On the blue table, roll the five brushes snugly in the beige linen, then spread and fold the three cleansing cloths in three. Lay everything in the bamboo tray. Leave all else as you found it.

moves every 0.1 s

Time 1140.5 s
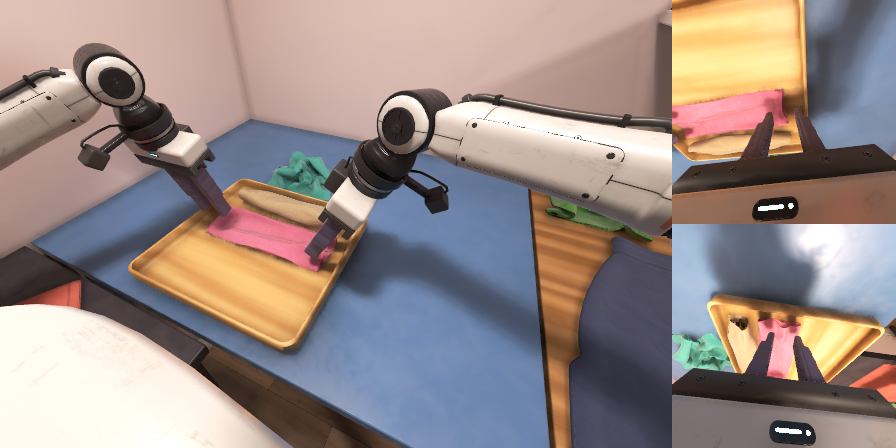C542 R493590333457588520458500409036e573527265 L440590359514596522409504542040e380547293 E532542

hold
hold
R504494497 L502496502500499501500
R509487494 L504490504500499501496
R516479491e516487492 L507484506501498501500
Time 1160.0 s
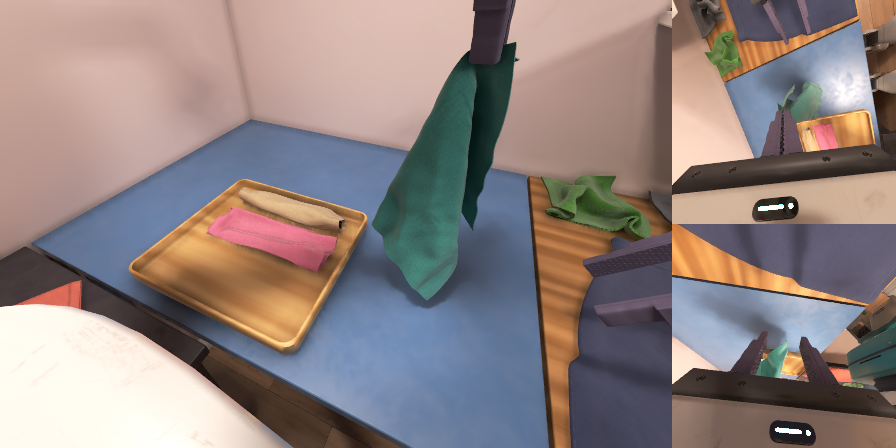C542 R575570296444579526458500409060e626532206 L536516323526594522448533421003e447475299 E532542

hold
hold
hold
hold
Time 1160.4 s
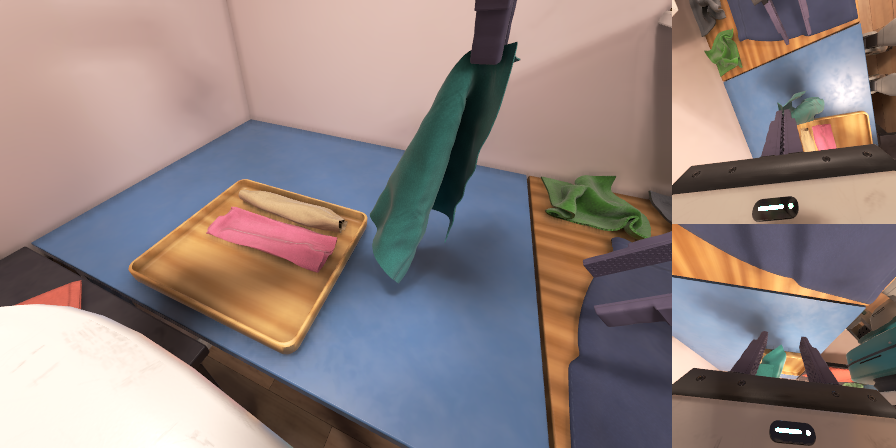C542 R575570296444579526458500409060e626532206 L536516322525594522448532421003e448475299 E532542

hold
hold
hold
hold
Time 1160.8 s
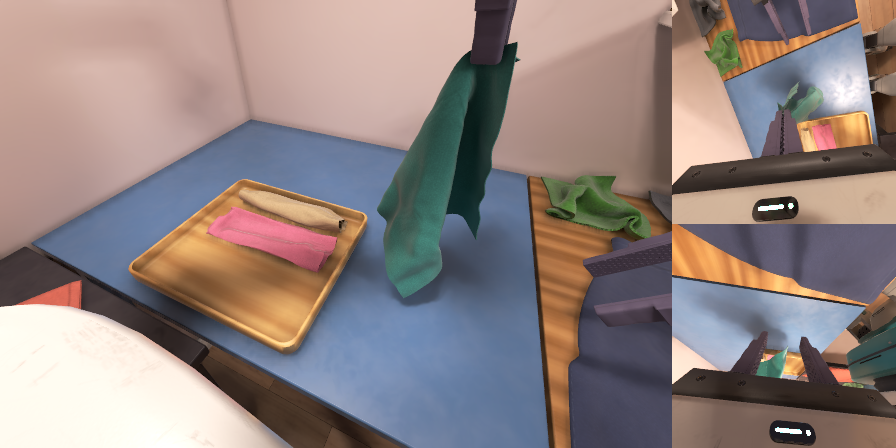C542 R575570296444579526458500409060e626532206 L536516322525594522448532421003e448475299 E532542

hold
hold
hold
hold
